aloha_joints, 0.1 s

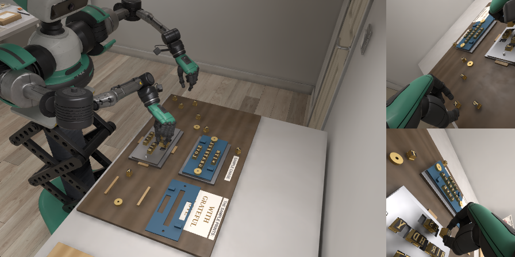R joints 103 17 -106 108 53 -99 87, 473 -34 74, -2 -41 -91, 100 -5 0, 3, tips 15 34 124, 16 59 125, 7 45 62, -10 43 56, -22 41 51. L joints 106 95 -102 131 74 -51 21, 437 295 109, 0 0 -100, -94 34 0, 11, tips 15 -29 125, 15 -65 126, 7 -43 74, -10 -41 66, -21 -39 60. Torso joints 216. Base. Camera 859 -797 832, -26 73 -63, 93 36 3
[1.852, 1.651, -1.783, 2.282, 1.284, -0.890, 0.368, 0.11, 0.015, -0.029, 0.125, 0.015, -0.065, 0.126, 0.007, -0.043, 0.074, -0.010, -0.041, 0.066, -0.021, -0.039, 0.060, 1.803, 0.293, -1.851, 1.877, 0.924, -1.728, 1.515, 0.04, 0.015, 0.034, 0.124, 0.016, 0.059, 0.125, 0.007, 0.045, 0.062, -0.010, 0.043, 0.056, -0.022, 0.041, 0.051, 0.216, 0.000, 0.000, 0.000]

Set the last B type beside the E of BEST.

[1.852, 1.650, -1.783, 2.281, 1.283, -0.891, 0.369, 0.11, 0.015, -0.029, 0.125, 0.015, -0.065, 0.125, 0.007, -0.043, 0.074, -0.010, -0.041, 0.066, -0.021, -0.039, 0.060, 1.800, 0.296, -1.850, 1.874, 0.925, -1.721, 1.507, 0.00, 0.016, 0.045, 0.121, 0.017, 0.048, 0.122, 0.007, 0.045, 0.063, -0.010, 0.043, 0.055, -0.021, 0.041, 0.051, 0.216, 0.000, 0.000, 0.000]
